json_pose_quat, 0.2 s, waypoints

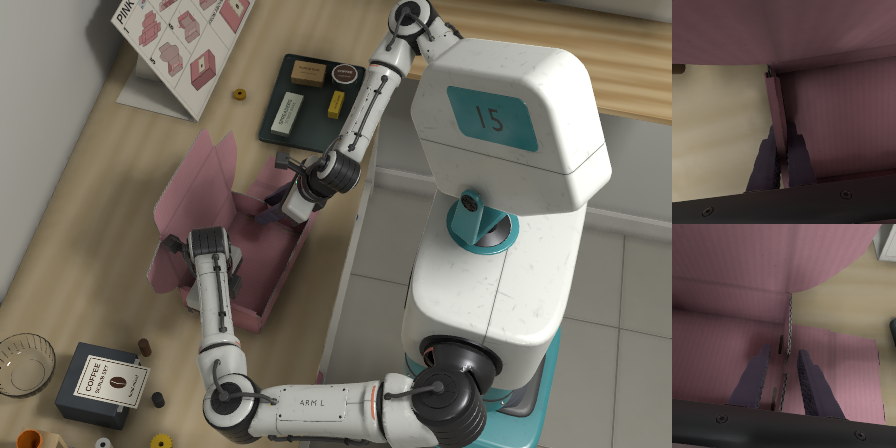R 480 -193 867, 57 -4 -82, -7 -100 0, 36. L 489 39 835, 0 0 -100, -7 -100 0, 9. Base. Camera 83 718 2399, 14 -51 -85, -95 -30 2
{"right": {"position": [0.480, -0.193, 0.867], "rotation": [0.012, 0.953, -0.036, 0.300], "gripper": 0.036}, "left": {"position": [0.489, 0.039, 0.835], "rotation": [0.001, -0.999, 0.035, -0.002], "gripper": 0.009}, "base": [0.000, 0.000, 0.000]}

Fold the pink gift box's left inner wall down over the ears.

{"right": {"rotation": [0.012, 0.953, -0.036, 0.301], "gripper": 0.030}, "left": {"position": [0.490, 0.039, 0.834], "rotation": [-0.002, -0.999, 0.035, 0.000], "gripper": 0.006}}
